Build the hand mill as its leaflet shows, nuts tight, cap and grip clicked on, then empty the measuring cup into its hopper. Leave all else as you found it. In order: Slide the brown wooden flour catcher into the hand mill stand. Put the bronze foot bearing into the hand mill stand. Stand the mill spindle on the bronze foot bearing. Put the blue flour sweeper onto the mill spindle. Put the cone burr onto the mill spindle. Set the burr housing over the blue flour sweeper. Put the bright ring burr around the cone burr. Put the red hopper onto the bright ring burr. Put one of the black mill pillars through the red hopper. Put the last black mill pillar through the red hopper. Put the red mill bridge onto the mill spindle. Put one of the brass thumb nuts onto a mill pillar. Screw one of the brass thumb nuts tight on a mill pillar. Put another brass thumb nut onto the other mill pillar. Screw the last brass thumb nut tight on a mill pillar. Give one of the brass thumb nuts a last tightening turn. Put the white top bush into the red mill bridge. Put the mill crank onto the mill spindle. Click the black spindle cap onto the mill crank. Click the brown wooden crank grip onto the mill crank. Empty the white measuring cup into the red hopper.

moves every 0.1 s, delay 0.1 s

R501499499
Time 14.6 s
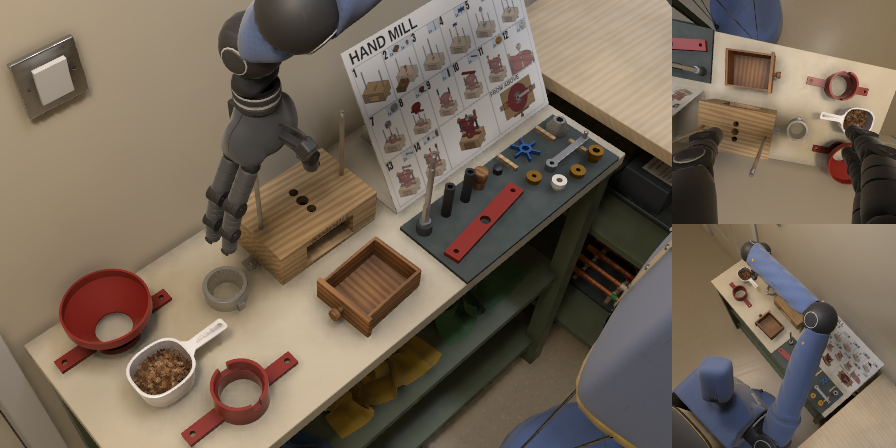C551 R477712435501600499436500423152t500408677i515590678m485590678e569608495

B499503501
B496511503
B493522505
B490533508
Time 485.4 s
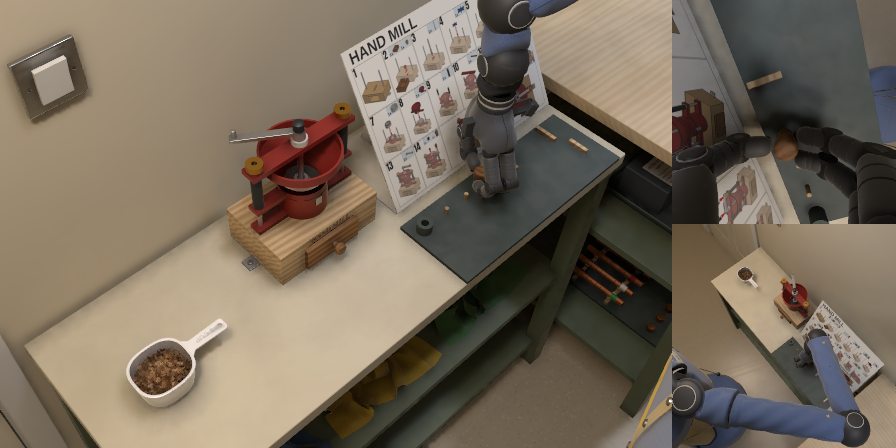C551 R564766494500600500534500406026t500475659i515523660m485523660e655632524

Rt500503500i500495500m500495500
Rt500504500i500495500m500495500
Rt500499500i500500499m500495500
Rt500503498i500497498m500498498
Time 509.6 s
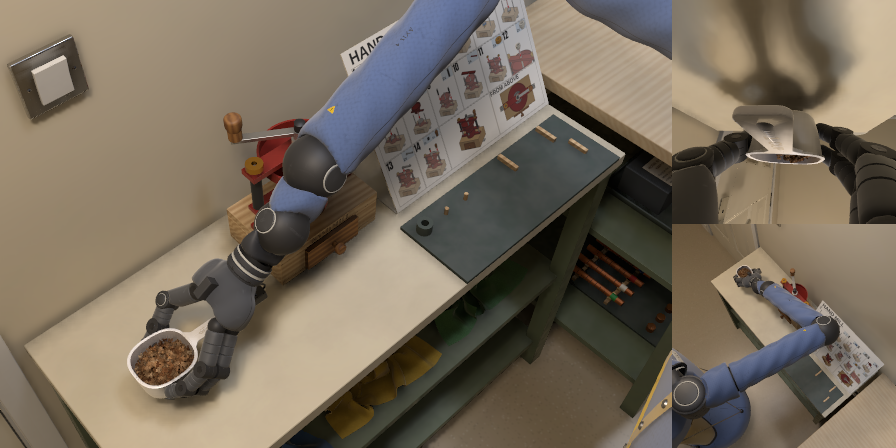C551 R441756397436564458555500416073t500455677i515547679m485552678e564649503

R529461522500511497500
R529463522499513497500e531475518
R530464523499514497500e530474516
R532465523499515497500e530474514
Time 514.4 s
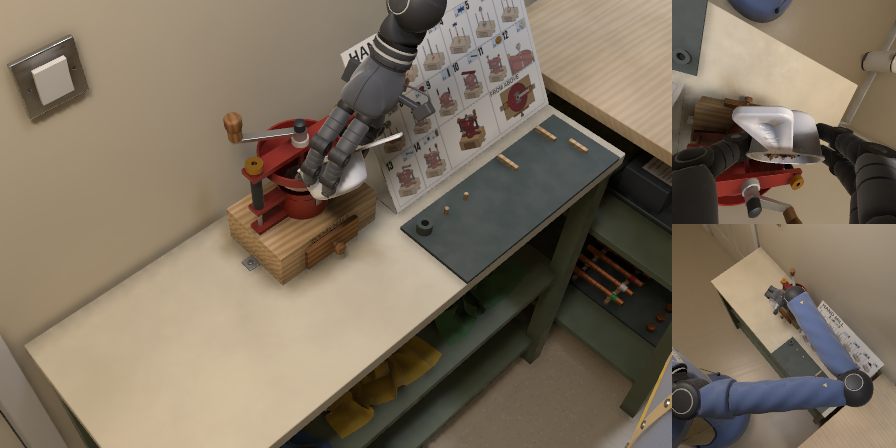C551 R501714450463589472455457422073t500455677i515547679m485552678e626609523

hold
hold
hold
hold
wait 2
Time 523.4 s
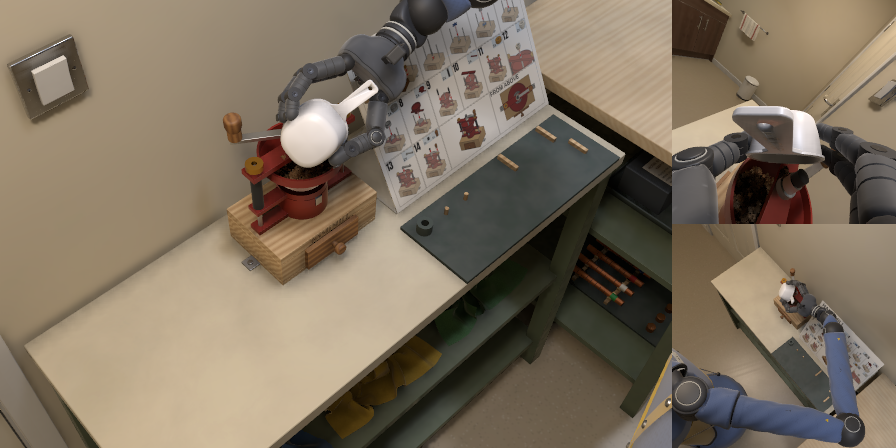C551 R494708461442530424425444535073t500455677i515547679m485552678e654647524

R500500490521478500500
R501499489521477500500
R503500488522478502500
R504499489523481505500
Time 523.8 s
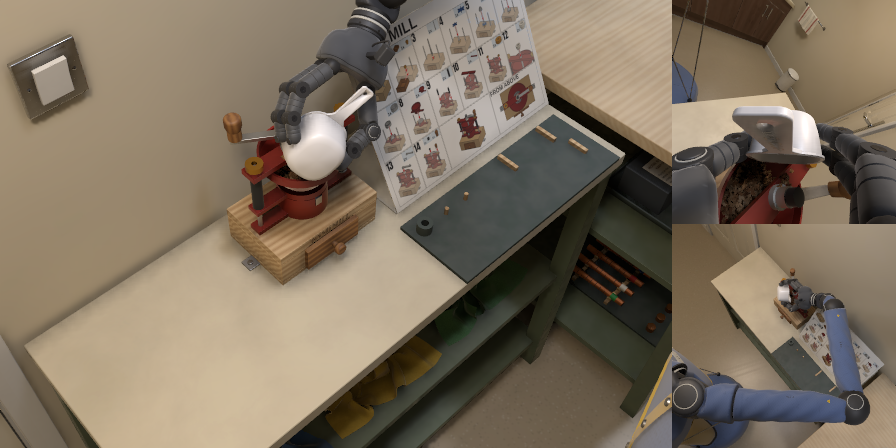C551 R495710457466553422421439493073t500455677i515547679m485552678e635633525

R507499489524483507500
R509500489524484508500e481466495
R510501491524486510500e489470495
R510500492525488512500e498475496
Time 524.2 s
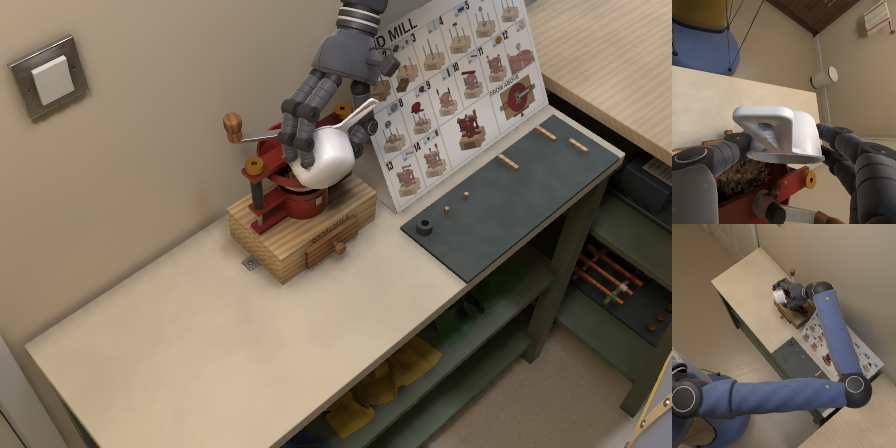C551 R497711453477574437434440454073t500455677i515547679m485552678e625619524

R510501491526492513500
R508502490526497514500
R507503489525499515500
R507504489525500516500e501494499
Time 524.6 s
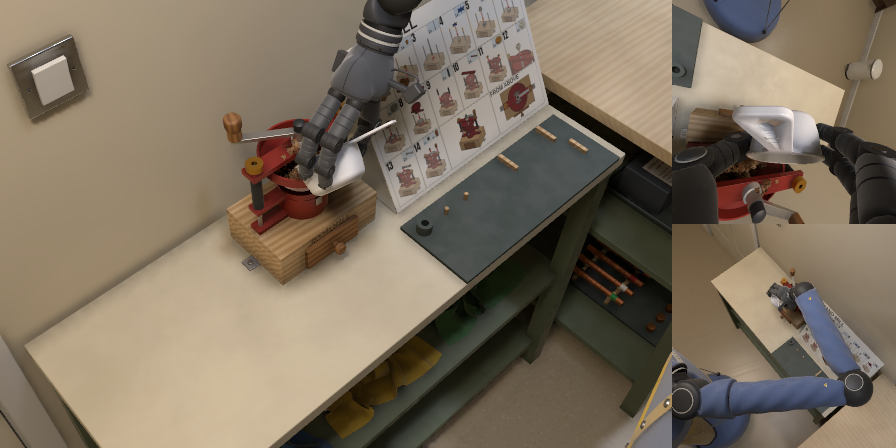C551 R501713451468588464452452426073t500455677i515547679m485552678e626611523

R506504490525500516500
R504504488524500515500
R500510478519498512500
R495515467513495510500
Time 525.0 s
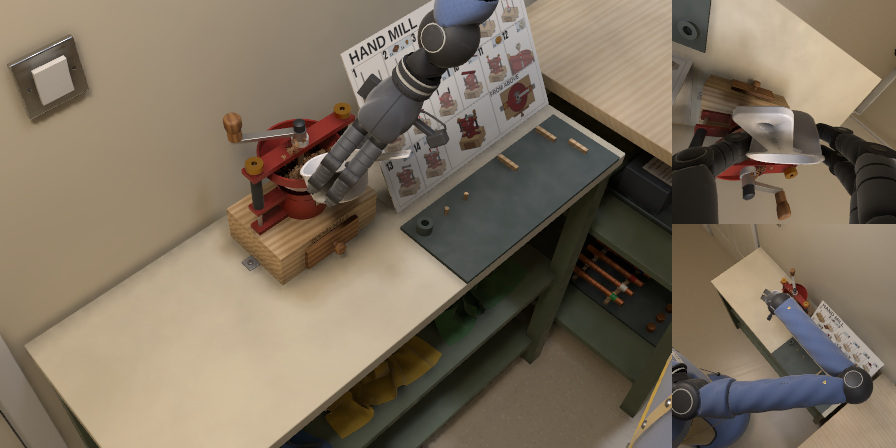C551 R503715448448586496462472412073t500455677i515547679m485552678e622608522

R487521459509489507500e459519495
R479525456507484505500e464525496
R471527458505481505500e470534497
R465527463504481506500e475536497
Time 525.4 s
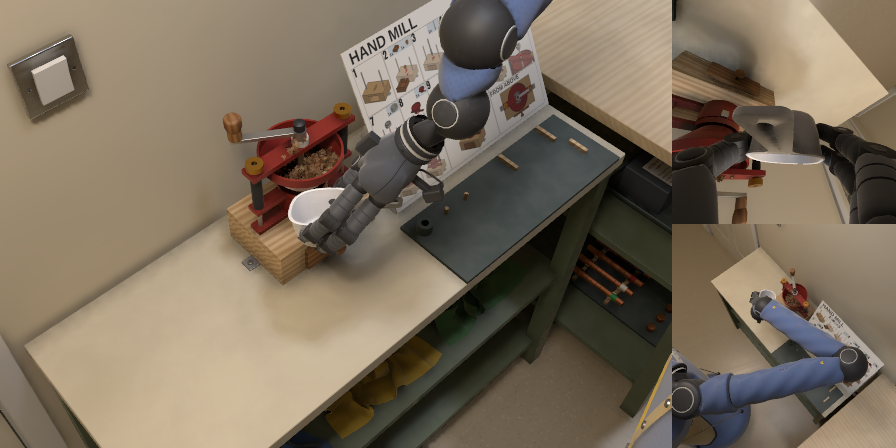C551 R497724433439580500478484404073t500455677i515547679m485552678e603614520

R460526469503481506500
R457525473503481506500
R455525476503481506500e482537496
R453525477502481507500e481533494
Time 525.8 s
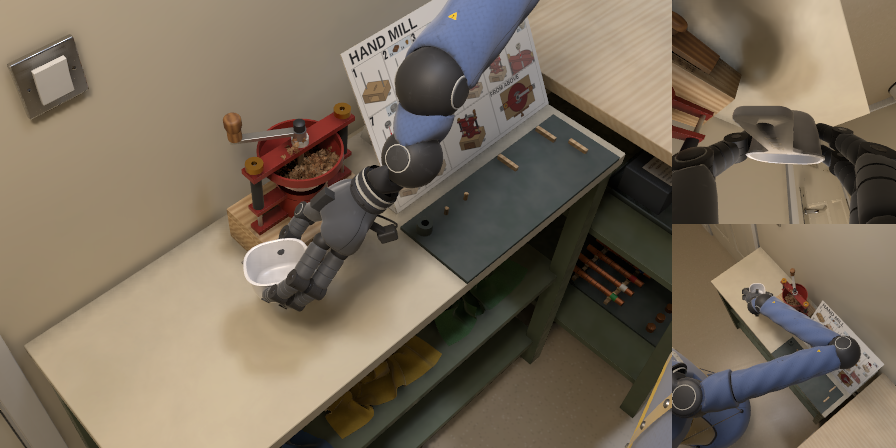C551 R480736419436575488507490401073t500455677i515547679m485552678e590628517

R453525478501482507500e479529492
R453525478501482507500e477530489
R453524477501481508500e474530485
R455525475500482508500e471526483
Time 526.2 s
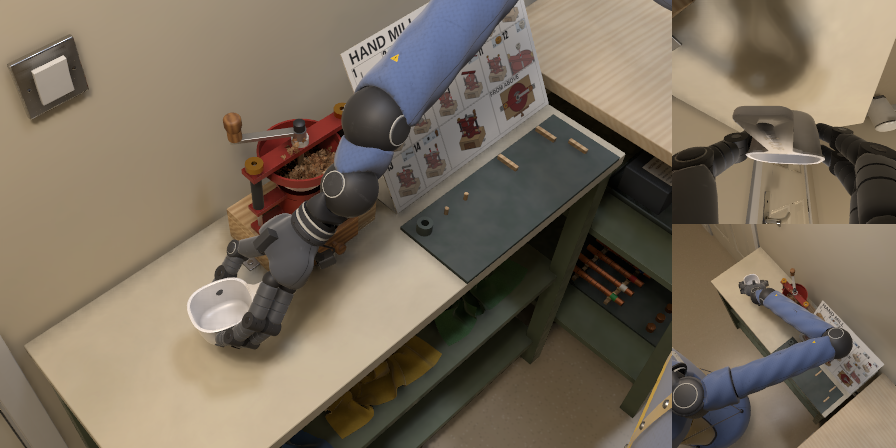C551 R459747409435571473534495406073t500455677i515547679m485552678e578640512

R460525474500485506500e470526481
R465522474500488505500e471524480
R478521482
R491517491
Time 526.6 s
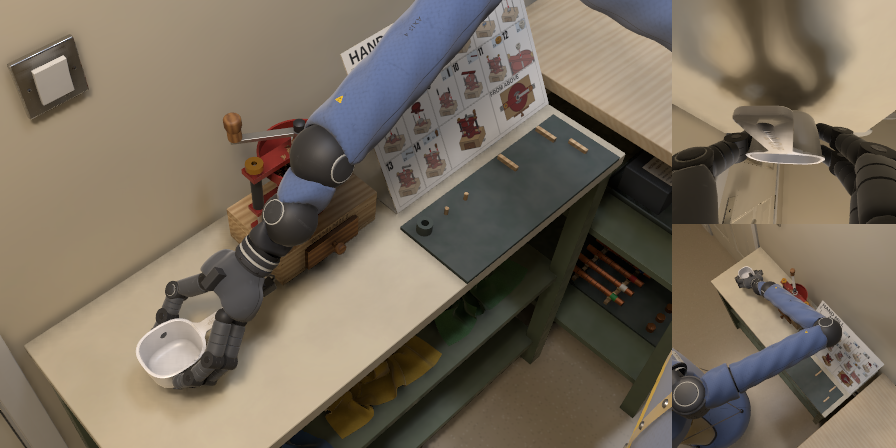C551 R442758398437566458555500416073t500455677i515547679m485552678e564649503

R499510497499500501500
hold
hold
hold
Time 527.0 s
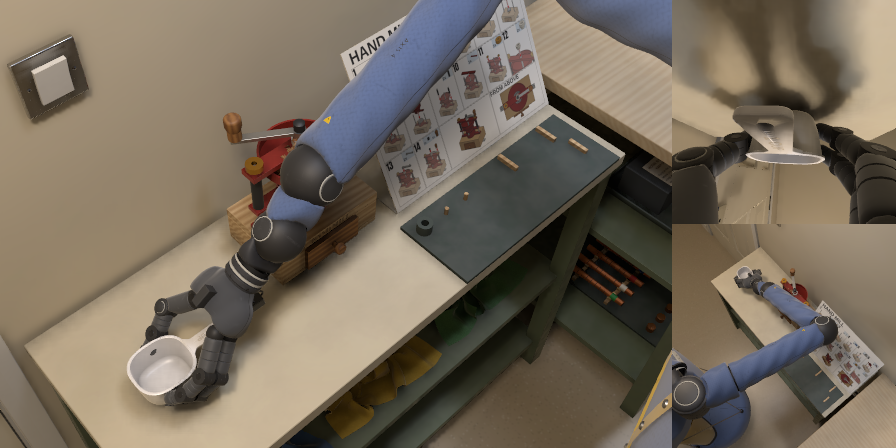C551 R439763396437564457556500417073t500455677i515547679m485552678e562654501

R500500498
R500501499
R500502499
R500502499
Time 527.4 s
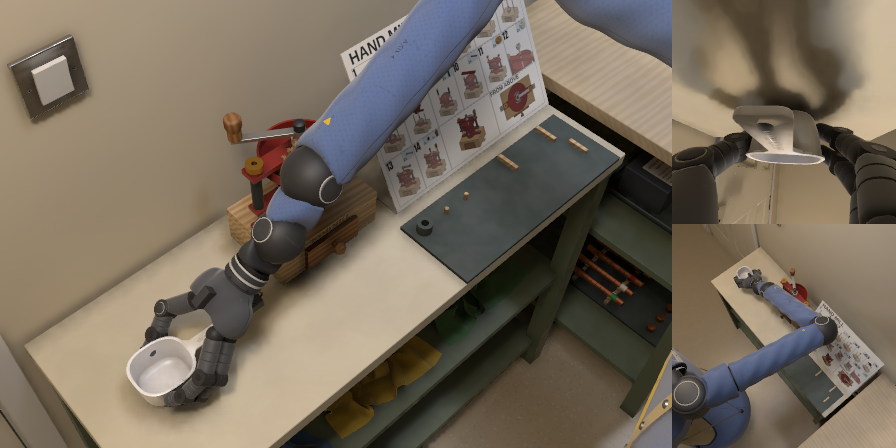C551 R439763396437564457556500417073t500455677i515547679m485552678e562655501

hold
R500500499
R501501499
hold
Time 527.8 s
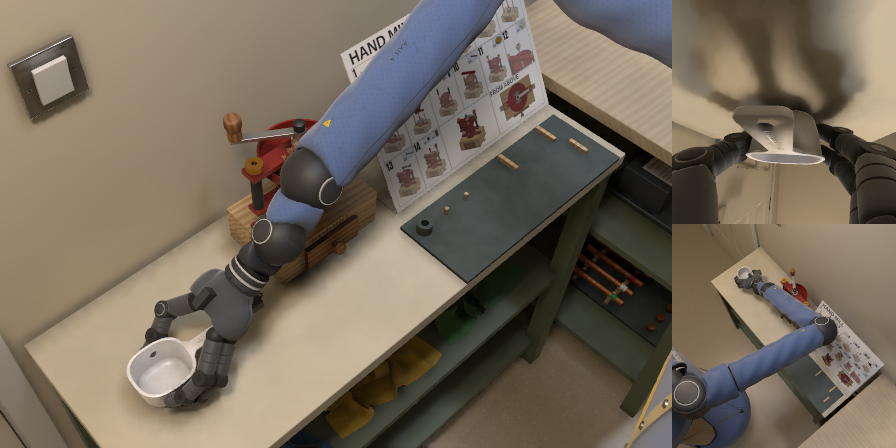C551 R439764396437564457556500417073t500455677i515547679m485552678e562655501

R500500499
R500500499
R500501499
hold
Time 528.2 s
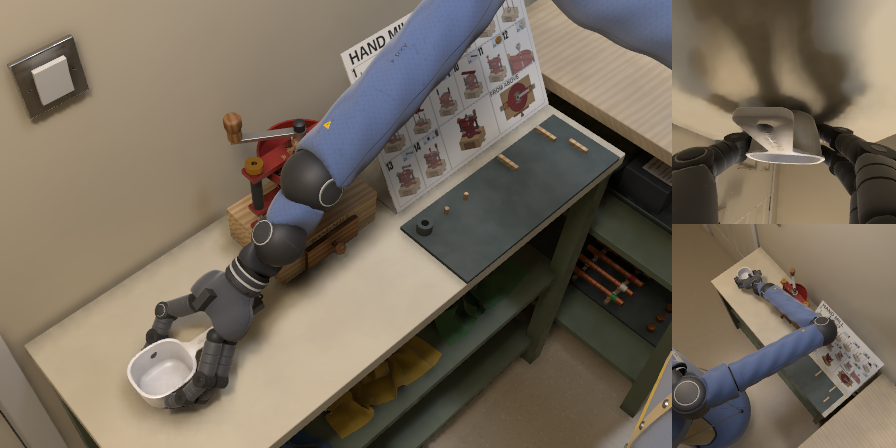C551 R439765396437564457556500417073t500455677i515547679m485552678e562656501

R500499499
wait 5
Rt500514498i500491499m500488499
R500500499t500506499i500496500m500495500
Rt500499500i500501500m500501500
R501499499t500498500i500502500m500502500
R500498499t500497500i500503500m500503500
R500497498t500496500i500504500m500504500
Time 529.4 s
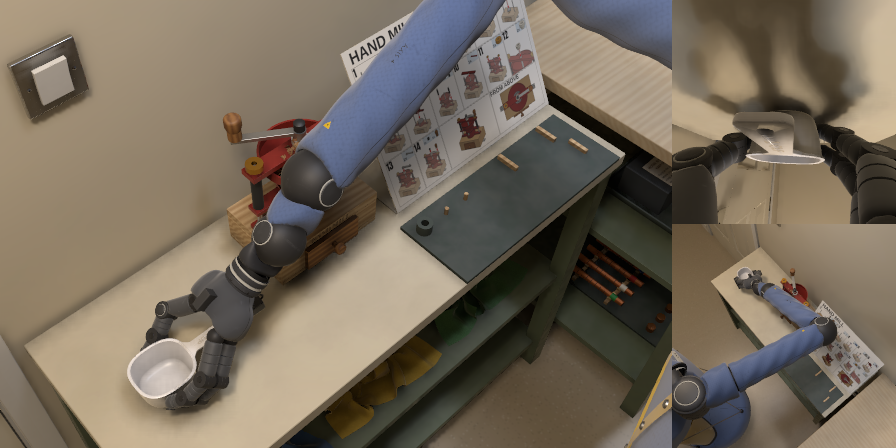C551 R439765396437564457556500417077t500452677i515549679m485554678e562656501

R500495498t500487500i500510500m500510500
R501493499t500485500i500513500m500511500
R500489499t500488500m500506500
R500484498t500494499m500501499
